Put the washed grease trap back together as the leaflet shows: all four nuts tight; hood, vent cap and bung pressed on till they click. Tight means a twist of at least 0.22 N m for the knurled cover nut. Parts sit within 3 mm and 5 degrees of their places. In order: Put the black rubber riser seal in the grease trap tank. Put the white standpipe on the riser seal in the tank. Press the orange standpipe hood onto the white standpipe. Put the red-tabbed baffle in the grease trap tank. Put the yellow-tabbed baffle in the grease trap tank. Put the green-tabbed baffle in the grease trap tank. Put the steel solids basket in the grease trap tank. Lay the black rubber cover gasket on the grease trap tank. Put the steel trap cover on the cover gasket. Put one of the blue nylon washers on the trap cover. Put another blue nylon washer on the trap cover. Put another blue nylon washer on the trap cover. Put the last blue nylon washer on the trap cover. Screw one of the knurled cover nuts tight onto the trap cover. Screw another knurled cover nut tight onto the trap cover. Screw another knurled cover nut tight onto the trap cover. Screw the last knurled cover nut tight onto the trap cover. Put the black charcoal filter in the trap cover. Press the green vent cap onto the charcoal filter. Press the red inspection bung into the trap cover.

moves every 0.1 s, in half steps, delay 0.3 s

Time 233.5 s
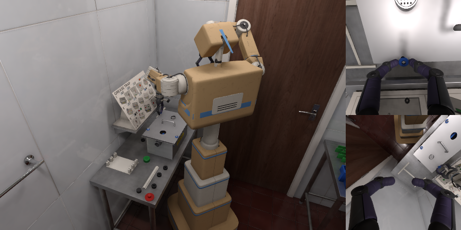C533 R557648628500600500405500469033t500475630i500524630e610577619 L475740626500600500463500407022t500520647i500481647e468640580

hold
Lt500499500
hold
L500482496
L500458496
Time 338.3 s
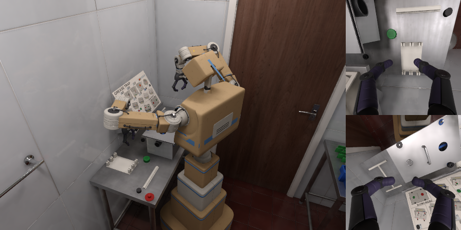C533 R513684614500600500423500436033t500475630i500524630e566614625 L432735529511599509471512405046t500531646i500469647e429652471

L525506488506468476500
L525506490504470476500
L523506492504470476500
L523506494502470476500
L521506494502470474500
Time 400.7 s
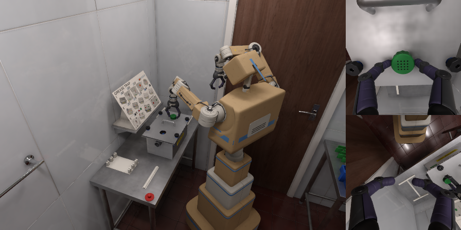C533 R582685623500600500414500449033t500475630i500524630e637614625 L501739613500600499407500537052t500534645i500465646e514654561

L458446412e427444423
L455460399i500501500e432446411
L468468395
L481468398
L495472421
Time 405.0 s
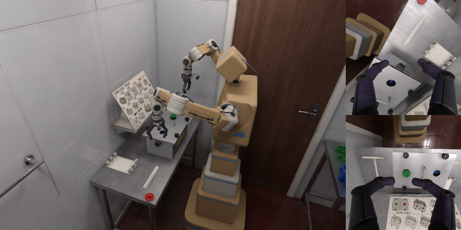C533 R525684609500600500462500408033t500475630i500524630e567614644 L477719520500600500403500474064t500540646i500460647e508633478

L495506467500498500500t500488501i500512500
L493530449t500488500i500512500
L490556439500498500500t500497499i500505499
L488570433500496500500t500486496i500520494
L488570431500494502500t500495499i500506499
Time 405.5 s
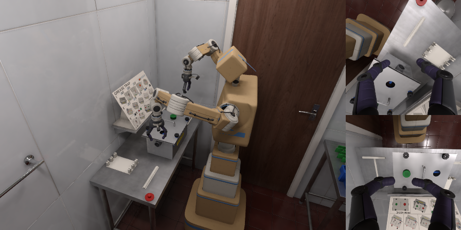C533 R525684609500600500461500408033t500475630i500524630e567614644 L476720516500600500404500474049t500532647i500467647e508635474

L489566429500492502500t500485496i500519494
L489562425500492502500t500505502i500493503e502550458
L489558421500492502500e504550460
L490558417500492500500i500489504e505554462
L487554420500492500500e507552467
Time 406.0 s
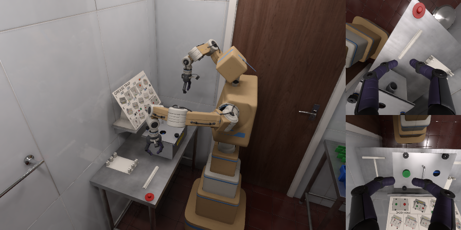C533 R525684609500600500461500408033t500475630i500524630e567614644 L472740496500600500405500468017t500518643i500485643e508647462

L487556422500494502500e509552471
L487558422498496502500
L489560427498496502500
L490562437e500546498
L493564447500498502500e500552502
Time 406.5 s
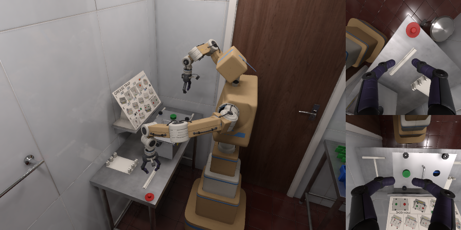C533 R525685609500600500461500408033t500475630i500524630e568614644 L468755476501600501407501463036t500527646i500474647e510660453

L497554468500498502500
L501538486
L502518498
hold
hold
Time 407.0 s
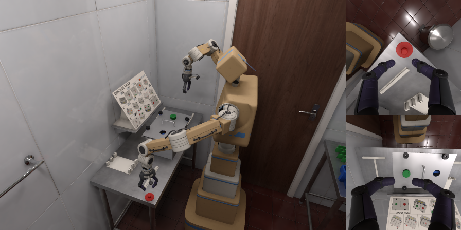C533 R525684609500600500461500408033t500475630i500524630e567614644 L466771463501600500408501461036t500527646i500474647e510670453

hold
hold
hold
L502516500
L502536498
L504544498
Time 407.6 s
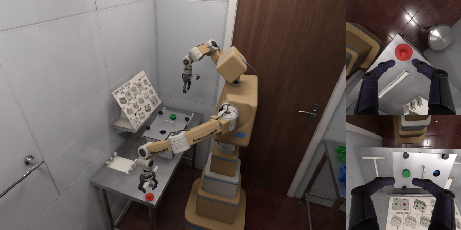C533 R525684609500600500461500408033t500475630i500524630e567614644 L466773462500600500408500461036t500527646i500474647e510671453

L504540500
L502534502
L502524500
L504510500
hold
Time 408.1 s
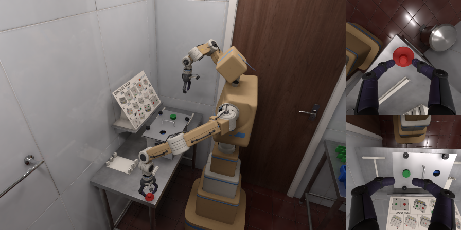C533 R525684609500600500461500408033t500475630i500524630e567614644 L466783462501600500408501461036t500527646i500474647e509678457

hold
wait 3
L502494500
hold
hold
L504496500
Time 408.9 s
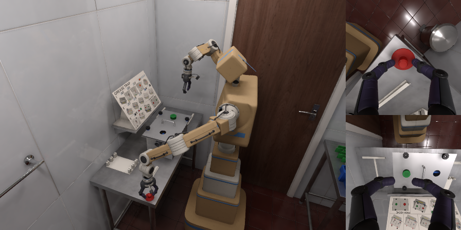C533 R525684609500600500461500408033t500475630i500524630e567614644 L466785462500600500408500461036t500527646i500474647e509679458

hold
Lt500495500i500505500
hold
Lt500495500i500505500
Lt500495500i500506500
Lt500495500i500505500
Lt500495500i500505500
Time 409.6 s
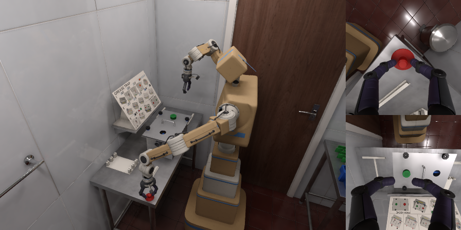C533 R525684609500600500461500408033t500475630i500524630e567614644 L466785462500600500408500461027t500522646i500478647e509679458

Lt500495500i500506500
Lt500496498i500507497
Lt500488495i500519492
Lt500481491i500529485
Lt500479490i500530484
Lt500479490i500530484
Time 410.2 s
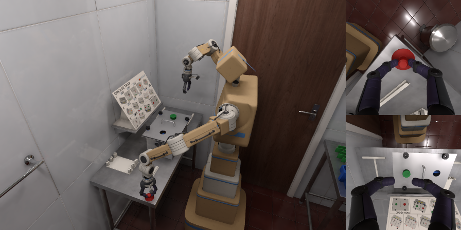C533 R525684609500600500461500408033t500475630i500524630e567614644 L466785462500600500408500461018t500517646i500483647e509679458

hold
L504492502
L504486502
L503464506
L506442517
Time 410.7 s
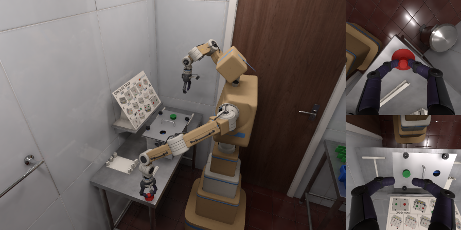C533 R525684609500600500461500408033t500475630i500524630e567614644 L466785462500600500408500461015t500516645i500484646e509679458

L514430543
L519430572
L521436594
L523444603
L523448603e482472539
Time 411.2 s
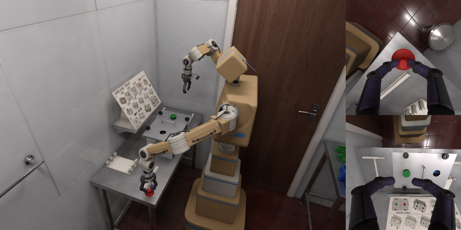C533 R525684609500600500461500408033t500475630i500524630e567614644 L467771470499600500408499461015t500516645i500484646e510670453

L523448603
L521448602
L521448600
L519444600
L517442598e482462569
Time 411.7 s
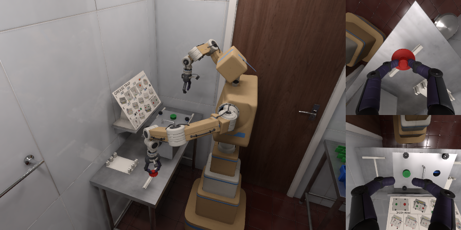C533 R525684609500600500461500408033t500475630i500524630e567614644 L472758496500600500408499461015t500516645i500484646e506663462

L517440598e486446581
L515438596e492446584
L515438598e498454586
L517438598e504454589
L517440596e510458587
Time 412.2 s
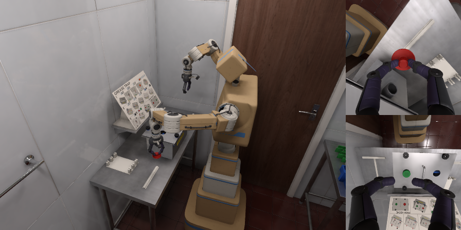C533 R525685609500600500461500408033t500475630i500524630e567614644 L475745519500600500408500461015t500516645i500484646e502653480

L515438596e518458590
L517440596e526462593
L517440596e531470595
L517448596e535484600
L516462592
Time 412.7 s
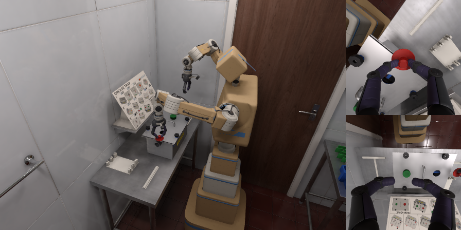C533 R525685609500600500461500408033t500475630i500524630e567614644 L479730545500600500408500461015t500516645i500484646e505641503

L514490566
L509512537
L505514514
hold
hold
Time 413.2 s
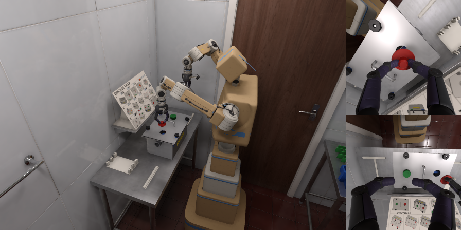C533 R526685610500600500461500408033t500475630i500524630e567614644 L482721567500600499408500461015t500516645i500484646e513640523

hold
hold
hold
L502500496
L503500494
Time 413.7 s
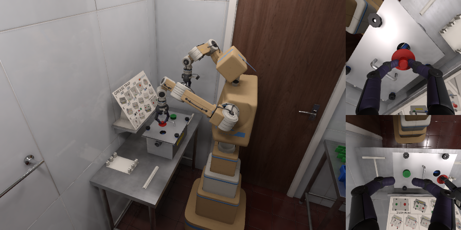C533 R525684610500600500461500408033t500475630i500524630e567614644 L482723568500600500408500461015t500516645i500484646e513641523

hold
hold
hold
L505518494
L507538491
L507548491
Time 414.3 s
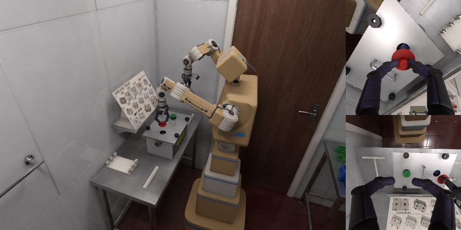C533 R525684609500600500461500408033t500475630i500524630e567614644 L482723567500600500408500461015t500516645i500484646e512641523

L505548494
L504536496
L504526498
L502518498
L502520496
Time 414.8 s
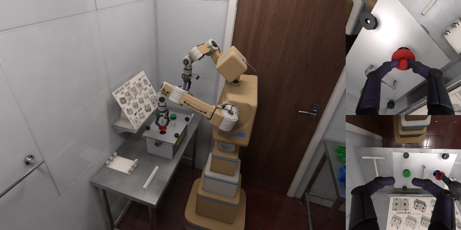C533 R525684609500600500461500408033t500475630i500524630e567614644 L482734566500600500408500461015t500516645i500484646e510647522

L502518498
L504518498
L504518498
L504516496
L504516496
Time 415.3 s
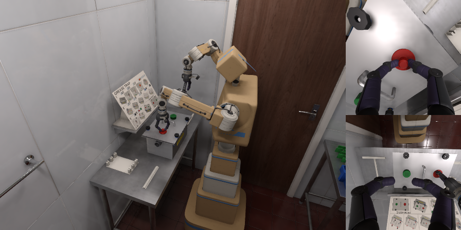C533 R525684609500600500461500408033t500475630i500524630e567614644 L482740566500600500408500461015t500516645i500484646e509651522

hold
hold
L504510496t500490496i500516494
L504506496t500501500i500501500
L504502496t500502500i500498500
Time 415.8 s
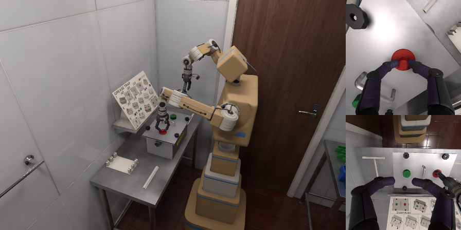C533 R526684610500600500461500408033t500475630i500524630e567614644 L482741566500600500408500461015t500516645i500484645e509651522

L504494496t500504500i500496500
L504474496t500508501i500492501
L505452494t500509501i500491501
L516432481t500506501i500494501
L529422465e498442454
L536424453e501432442
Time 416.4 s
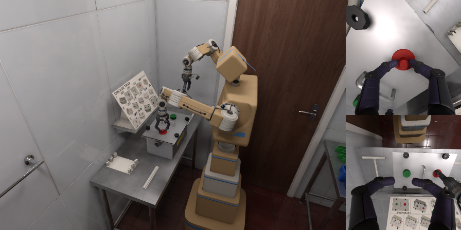C533 R525685610500600500461500408033t500475630i500524630e567614644 L482737566500600500408500461027t500523645i500479646e509648521

L537436451e505440444
L532452459500498498500
L523468472
L511482485
hold
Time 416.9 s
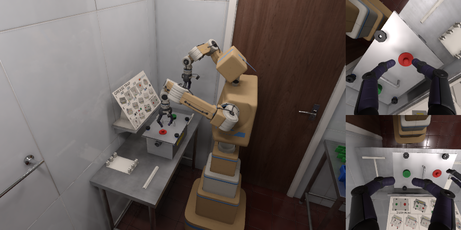C533 R526684609500600500461500408033t500475630i500524630e567614644 L489720557499600501408499461036t500527646i500475647e509634507

hold
hold
hold
L504498498
hold
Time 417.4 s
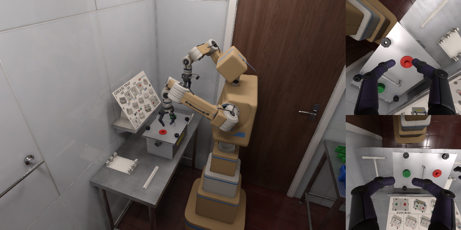C533 R525685609500600500461500408033t500475630i500524630e567614644 L491717555500600501408500460036t500527646i500475647e509632505

hold
hold
hold
hold
hold
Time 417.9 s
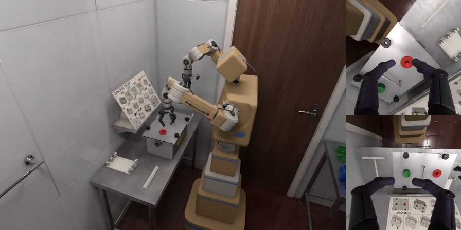C533 R525684609500600500461500408033t500475630i500524630e567614644 L491717554500600500408500460036t500527646i500475647e509632505

hold
hold
hold
hold
hold
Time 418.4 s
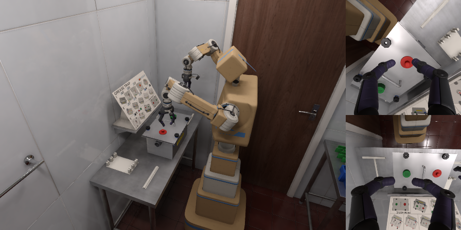C533 R525684609500600500461500408033t500475630i500524630e567614644 L491717554500600501408500460036t500527646i500475647e509632505

done
